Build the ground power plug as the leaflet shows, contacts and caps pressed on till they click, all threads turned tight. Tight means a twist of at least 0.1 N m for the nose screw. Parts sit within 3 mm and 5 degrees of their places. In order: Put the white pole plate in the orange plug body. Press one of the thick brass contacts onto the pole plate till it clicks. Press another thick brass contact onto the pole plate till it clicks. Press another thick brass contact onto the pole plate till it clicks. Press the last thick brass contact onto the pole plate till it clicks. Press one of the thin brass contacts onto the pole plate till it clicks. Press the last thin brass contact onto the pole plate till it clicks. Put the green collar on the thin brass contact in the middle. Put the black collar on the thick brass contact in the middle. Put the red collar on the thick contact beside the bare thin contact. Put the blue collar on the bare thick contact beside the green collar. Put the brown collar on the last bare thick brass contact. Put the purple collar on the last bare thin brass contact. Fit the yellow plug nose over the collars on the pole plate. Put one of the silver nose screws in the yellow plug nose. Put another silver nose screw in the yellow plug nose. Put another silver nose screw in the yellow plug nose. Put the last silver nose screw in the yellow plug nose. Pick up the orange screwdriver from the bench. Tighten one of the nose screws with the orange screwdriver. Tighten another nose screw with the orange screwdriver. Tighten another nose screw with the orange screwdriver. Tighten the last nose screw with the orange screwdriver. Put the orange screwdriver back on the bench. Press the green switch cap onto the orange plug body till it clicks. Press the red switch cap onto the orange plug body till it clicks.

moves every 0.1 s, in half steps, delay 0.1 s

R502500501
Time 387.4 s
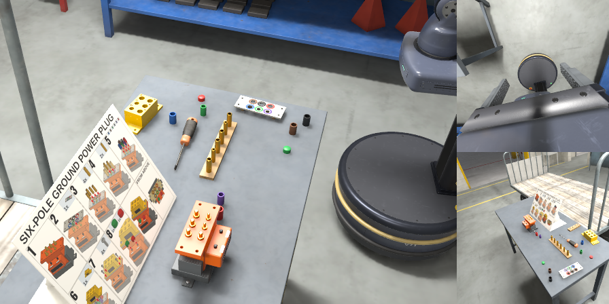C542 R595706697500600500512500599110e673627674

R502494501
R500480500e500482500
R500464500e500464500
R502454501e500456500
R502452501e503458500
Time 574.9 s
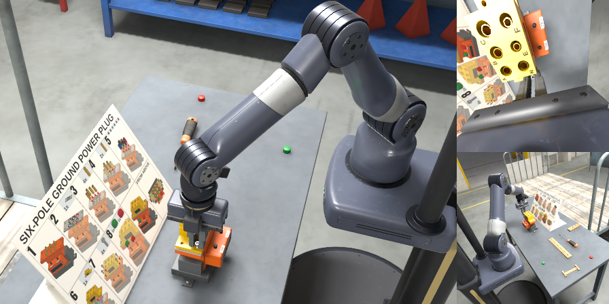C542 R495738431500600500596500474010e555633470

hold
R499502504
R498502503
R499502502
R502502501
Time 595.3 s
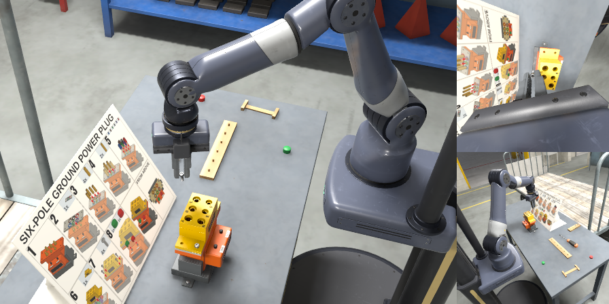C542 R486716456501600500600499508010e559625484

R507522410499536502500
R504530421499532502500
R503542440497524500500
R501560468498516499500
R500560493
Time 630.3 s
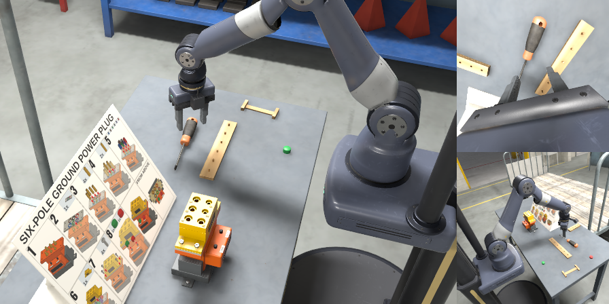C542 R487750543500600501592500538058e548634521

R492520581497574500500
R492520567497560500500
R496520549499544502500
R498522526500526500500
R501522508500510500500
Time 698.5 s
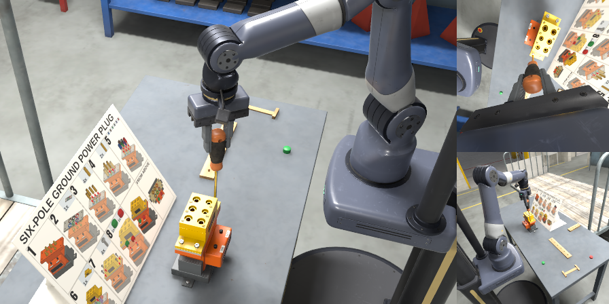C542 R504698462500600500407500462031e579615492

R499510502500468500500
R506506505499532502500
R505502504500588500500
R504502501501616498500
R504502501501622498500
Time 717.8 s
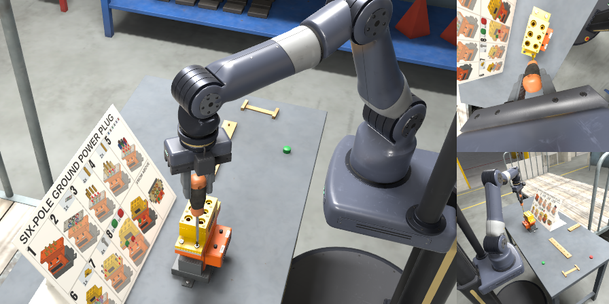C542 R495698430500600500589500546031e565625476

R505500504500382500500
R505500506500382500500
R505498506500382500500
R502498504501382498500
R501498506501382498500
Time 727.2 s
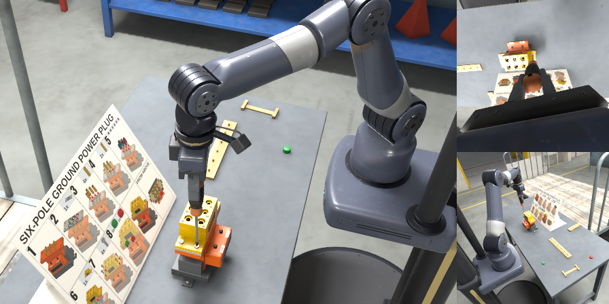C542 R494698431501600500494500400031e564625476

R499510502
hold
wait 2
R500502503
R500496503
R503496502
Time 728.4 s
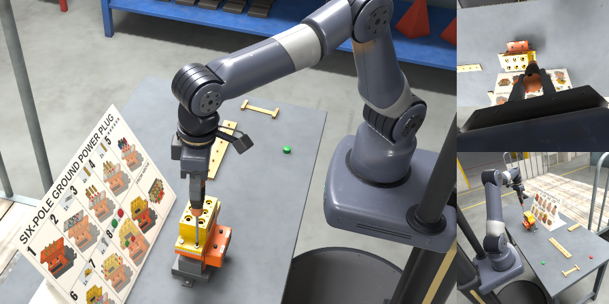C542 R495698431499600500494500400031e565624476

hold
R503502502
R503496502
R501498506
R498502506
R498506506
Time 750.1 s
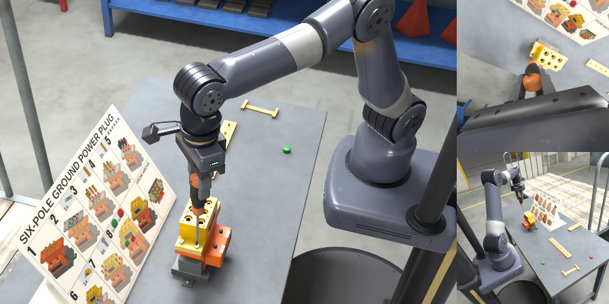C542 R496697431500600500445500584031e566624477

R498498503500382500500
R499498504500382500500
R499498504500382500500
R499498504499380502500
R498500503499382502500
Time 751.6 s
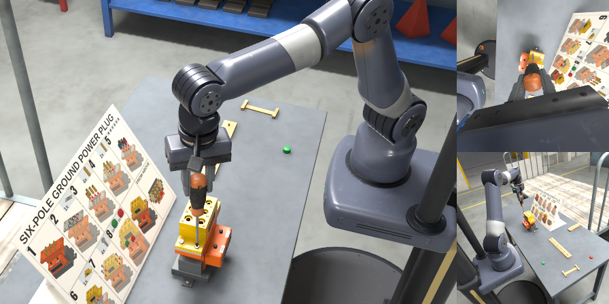C542 R495699431500600500402500483031e565624477

R506502499500622500500
R504502498500622500500
R502502501498622499500
R502502501498622499500
R502502497500620500500
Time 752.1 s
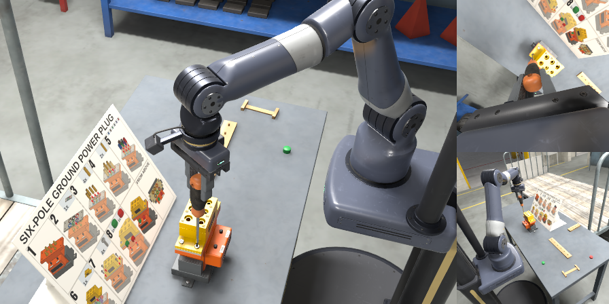C542 R496699431500600500442501582031e566624476

R500502497501620498500
R501502498500620500500
R498502499500622500500
R498502499500620500500
R497502500500622500500
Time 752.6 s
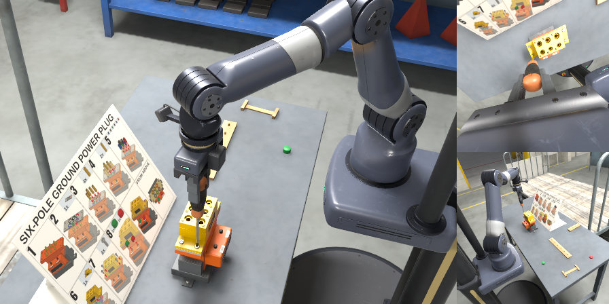C542 R495699430501600500548500588031e565625476

R497502500500622500500
R498502503500620500500
R498502503500622500500
R498502503500622500500
R499502504500620500500
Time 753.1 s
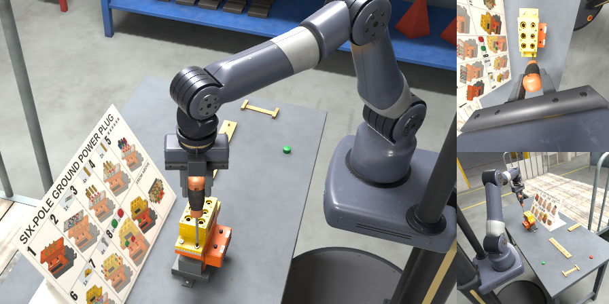C542 R494699430501600500600499494031e564625476

R499502504500612500500
R499502504500572500500
R500502503
hold
hold
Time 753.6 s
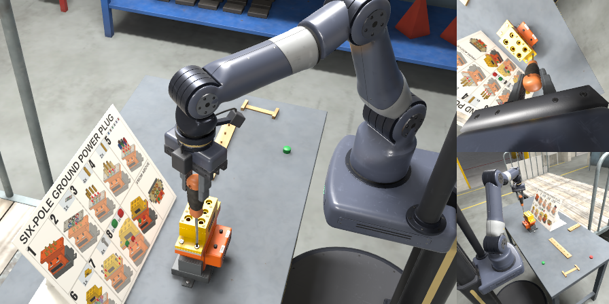C542 R494699430501600500576499435031e564625476

R500496503500512500500
R500490503
R502488501500468500500
R503494500500416500500
R504498498500392500500
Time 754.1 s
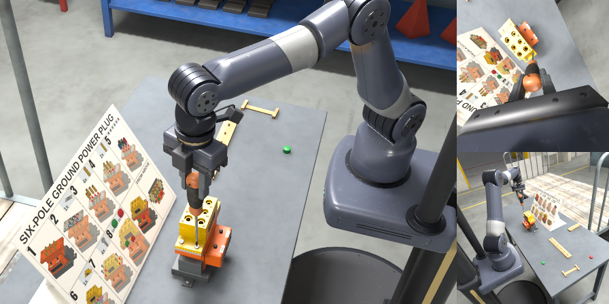C542 R494697430501600500585499447031e564625476

R507498500499388502500
R507498500499388502500
R504498501500390500500
R504498501500388500500
R506498502500388500500
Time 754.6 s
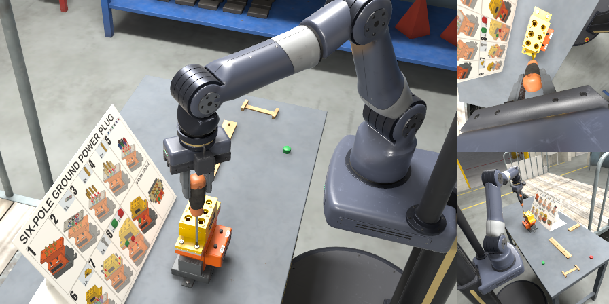C542 R495698429501600500588500547031e565625476

R505498504500390500500
R505498504500390500500
R504498505500388500500
R505498506499388502500
R502498504500388500500
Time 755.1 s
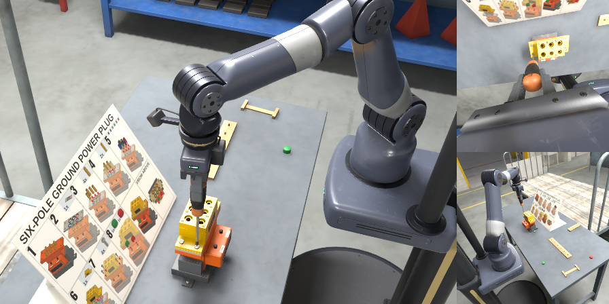C542 R496698430500600500503500600031e565624476

R501498506500390500500
R501498506500388500500
R501500506500394500500
R500504503500426500500
R500510503500468500500
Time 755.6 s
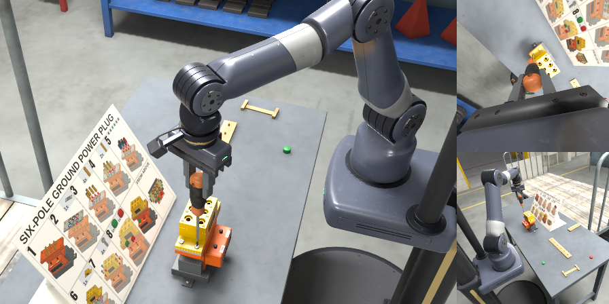C542 R496698431501600500417500556031e566624476

R502508501500530500500
R503502500500584500500
R503502500500608500500
R503502500500614500500
R501502498500614500500
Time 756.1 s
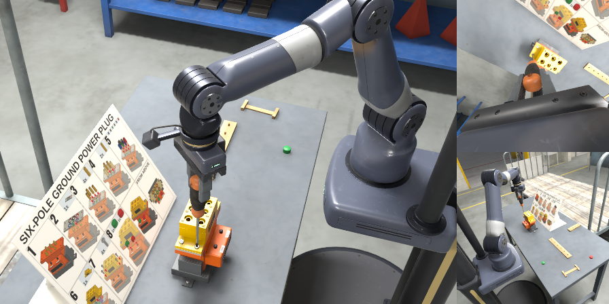C542 R496699430501600500448500586031e565624476

R501502498500614500500
R500502500500614500500
R500502500500614500500
R500502500500614500500
R499502502500606500500
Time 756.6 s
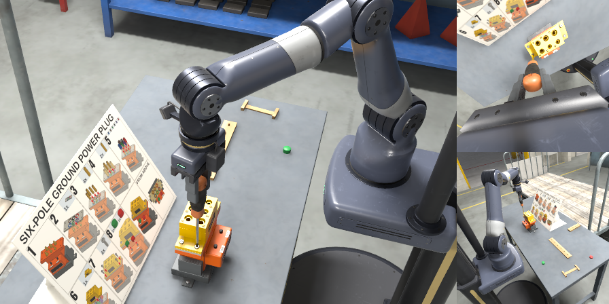C542 R495699430500600500558500582031e565624476

R499502502500570500500
hold
hold
hold
R500500503500500500500
R502496501500494500500
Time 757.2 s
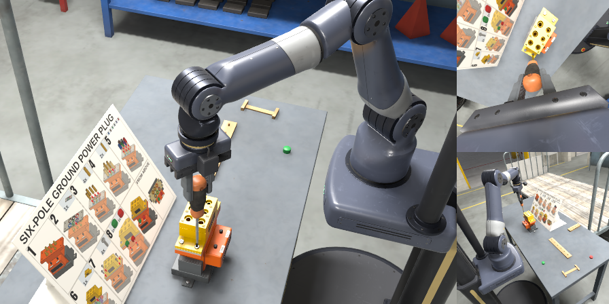C542 R495699430500600500584500554031e565625476

R500486503500492500500
R500476503500490500500
R498480503500470500500
R496490502500444500500
R494496505500416500500
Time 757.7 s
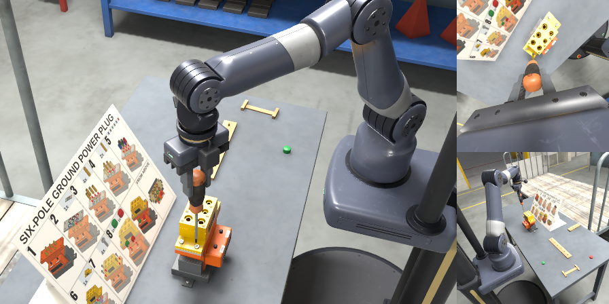C542 R495696430501600500576500565031e565625476

R494496508499398502500
R494496508499392502500
R491496506500390500500
R490496507500390500500
R491496506500388500500
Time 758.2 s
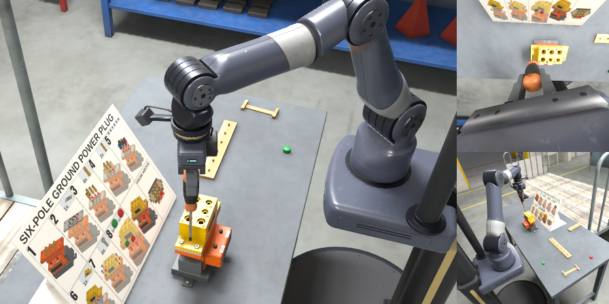C542 R492695431501600500484500599031e563625476

R491494506500388500500
R491496506500388500500
R493496510499388502500
R492496507499390502500
R492496507499390502500
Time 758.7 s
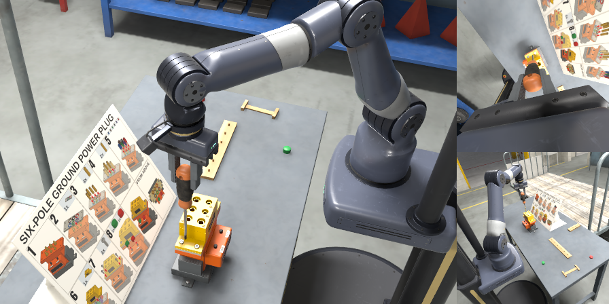C542 R489694432501600500411501545031e561626476

R491496506500388500500
R492496504502388501500
R494496505500388503500
R496500505499390502500
R497502500500392500500
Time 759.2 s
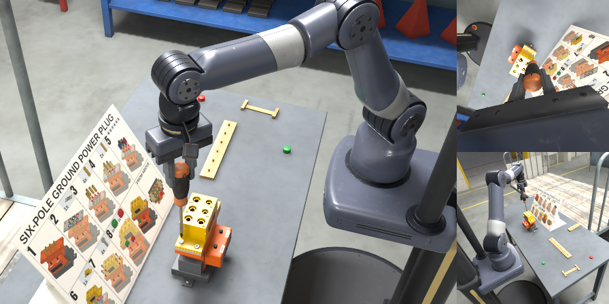C542 R487694433500600500423500436031e560628476

R498504499500402500500
R500504500500414500500
R503502502499440502500
R500500500500464500500
R502498501500482500500
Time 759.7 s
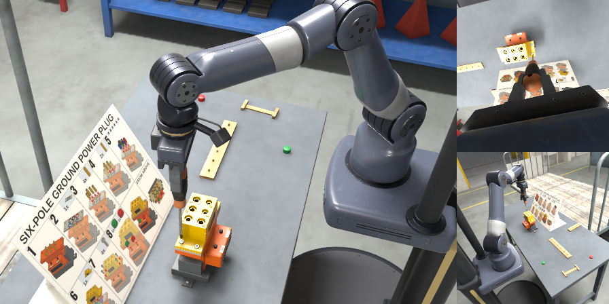C542 R486695433500600500488500401031e559628476

hold
hold
hold
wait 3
R503504502
R503510502
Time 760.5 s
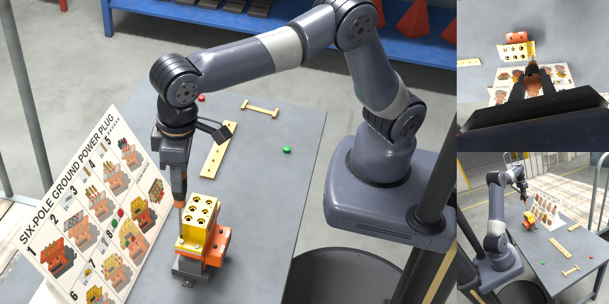C542 R486695433500600500493500400031e559628476

R502512501
R502510501
R502506501
hold
hold
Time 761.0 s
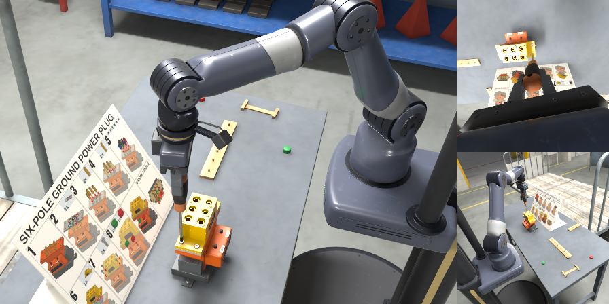C542 R486698433500600500493500400031e559628475

R501504506498548499500
R502504507498598499500
R505502504500618500500
R503502502501620498500
R503502502501620498500
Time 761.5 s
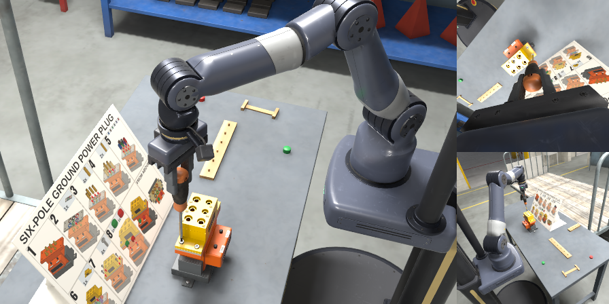C542 R486698433500600500431500428031e559628476

R506502502500620500500
R506502502500620500500
R506502499500620500500
R506502499500622500500
R506502499500620500500
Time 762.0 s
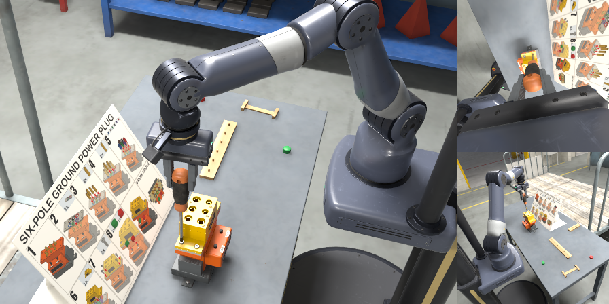C542 R487698433500600500405500531031e560628476

R504502498500620500500
R502502497500620500500
R502502497500620500500
R500502500498620499500
R497502500498620499500
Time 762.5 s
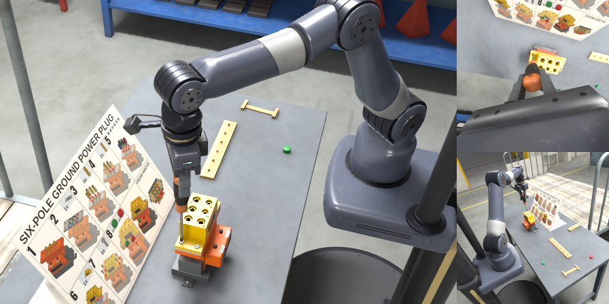C542 R488698432500600500475500597031e560628475

R500502497500622500500
R500502500500622500500
R497502500500620500500
R497502500500620500500
R499502502500620500500
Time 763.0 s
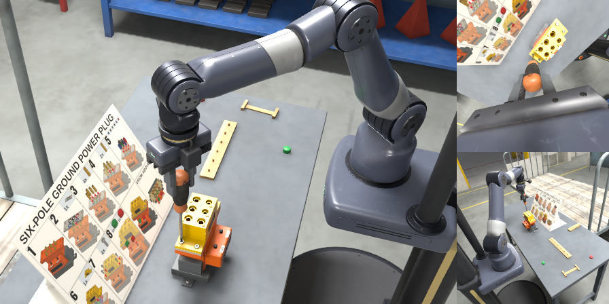C542 R487698432501600500577500564031e559628475

R498502503500620500500
R498502503500620500500
R499502504500622500500
R499502504500612500500
R500502503500570500500
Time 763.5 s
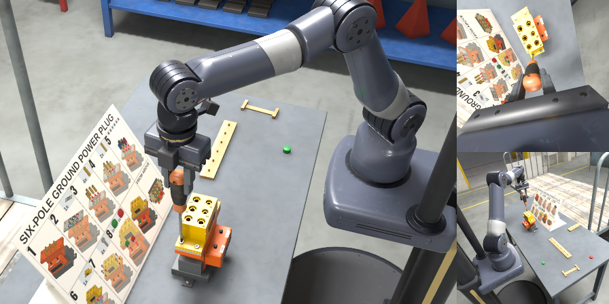C542 R486698432501600499591499459031e558629475

R500502503500524500500
R500502503500506500500
hold
hold
R500496503500508500500
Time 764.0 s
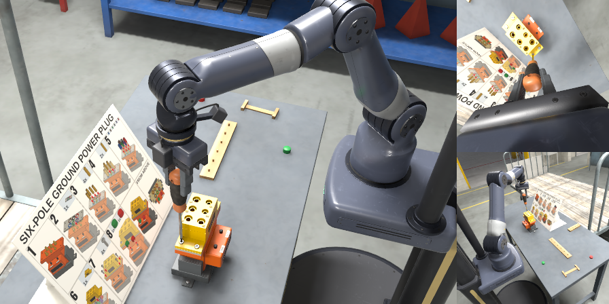C542 R486698432501600499573499432031e558629475

R500490503
R504488498502464501500
R507492498500412503500
R507498500499386502500
R503498502498382499500
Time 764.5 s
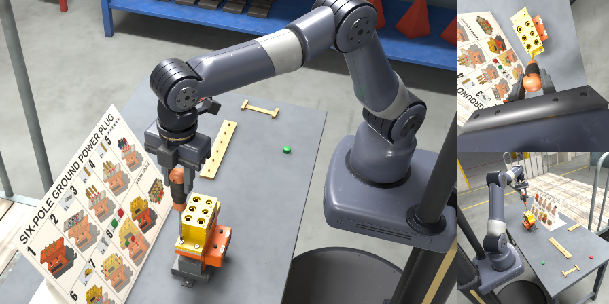C542 R486697432500600500594500465031e559629475

R504498501500382500500
R503498500500382500500
R506496499500382500500
R506498502500380500500
R508498506499382502500
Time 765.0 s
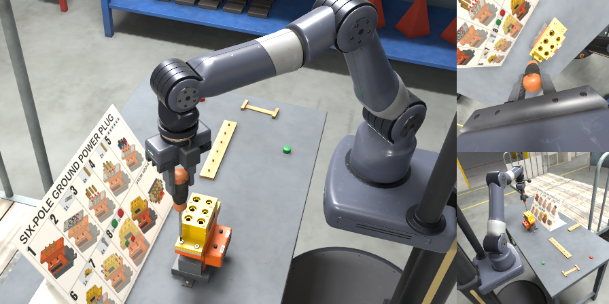C542 R487697432501600500572499569031e559628475

R506498505499382502500
R504498505500380500500
R502500507500382500500
R501498506500382500500
R501498506500382500500
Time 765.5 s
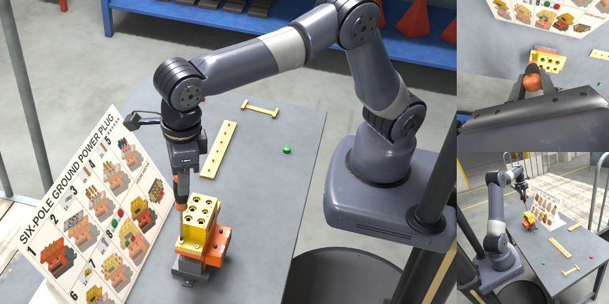C542 R488697433500600500469501595031e560627476

R499498504500380500500
R499498504500382500500
R501498506499382502500
R501498506499380502500
R499498504499382502500
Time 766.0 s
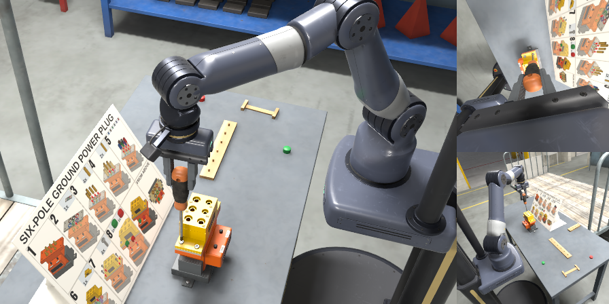C542 R487697433501600500403501524031e560627476

R496498502500380500500
R498498499502382501500
R499500502499388502500
R502504501499422502500
R500510500500466500500
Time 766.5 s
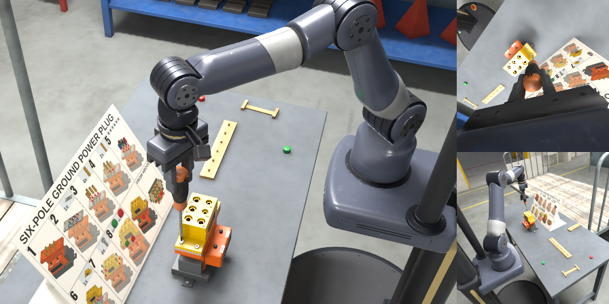C542 R486697434501600500440500420031e559628476

R504508501500532500500
R503502502500590500500
R505502504500616500500
R506502502500622500500
R506502502500620500500
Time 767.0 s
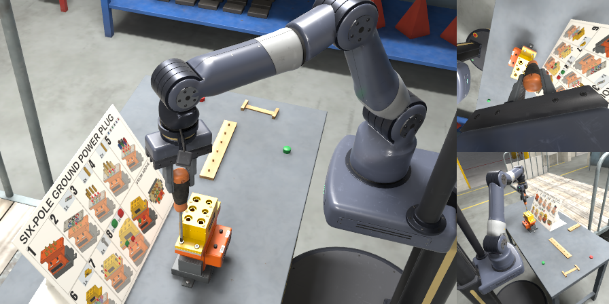C542 R487698434500600500406500465031e559628476

R506502499500620500500
R506502499500622500500
R504502498500622500500
R502502501498620499500
R500502500498620499500
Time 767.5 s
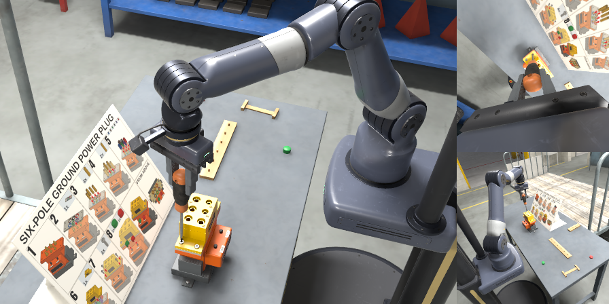C542 R488698433500600500427500569031e560627476

R501502498500622500500
R501502498500622500500
R501502498500622500500
R498502499500620500500
R498502499500622500500
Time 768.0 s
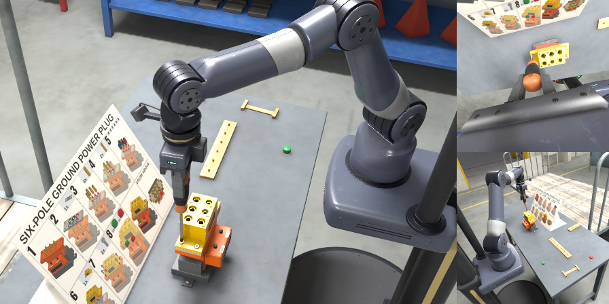C542 R487698432501600500519500598031e560628475

R497502500500622500500
R497502500500622500500
R498502503500622500500
R498502503500622500500
R499502504500620500500
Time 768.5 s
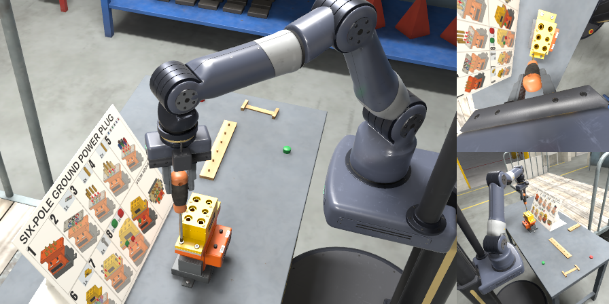C542 R486698432501600500597499524031e559629475

R500502503502620501500
R500502503502614501500
R499502504500572500500
R500502503500526500500
hold
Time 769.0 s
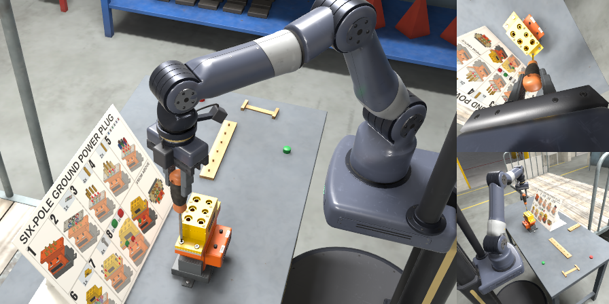C542 R486698432501600500574499433031e558629475

hold
R500496503500512500500
R500490503
R502488501500464500500
R504492501499410502500
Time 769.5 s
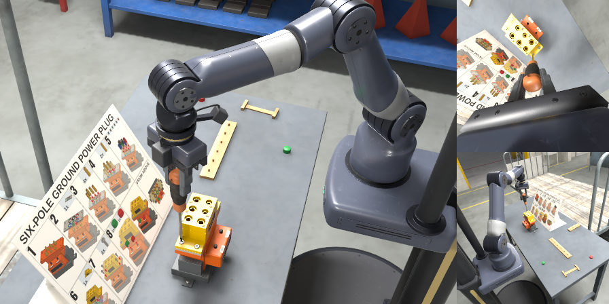C542 R486697432501600500573500432031e558629475

R507498500499386502500
R506498499500382500500
R504498498500380500500
R506498499500382500500
R506496502500382500500
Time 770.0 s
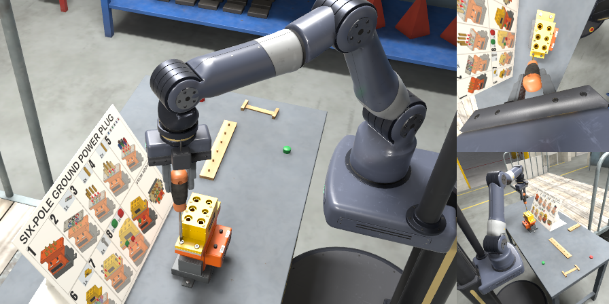C542 R486697432500600500598500521031e559628475

R506498502500380500500
R502498504498382499500
R501498506498382499500
R505498506499380502500
R505498506499380502500
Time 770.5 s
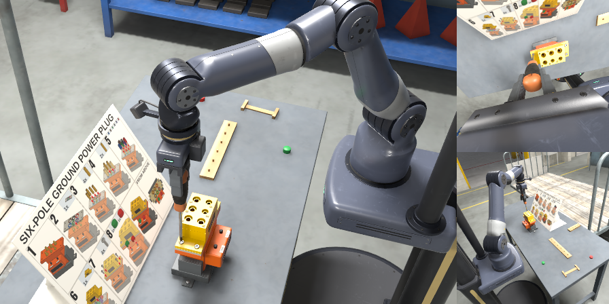C542 R487697432501600500524500597031e559628475

R504498505500382500500
R501500506500382500500
R501498508499380502500
R500498507499380502500
R500498500502382501500
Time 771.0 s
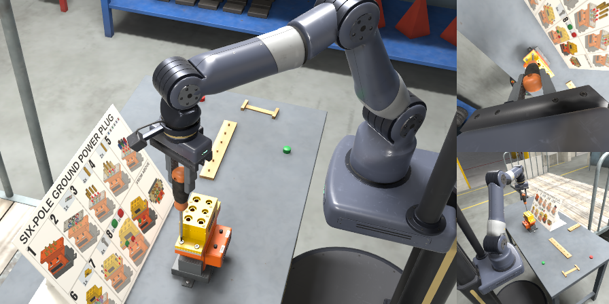C542 R487697433501600499416501555031e560627476

R500498500502380501500
R499498502500382500500
R497498508497382500500
R499498504499382502500
R500498503499388502500
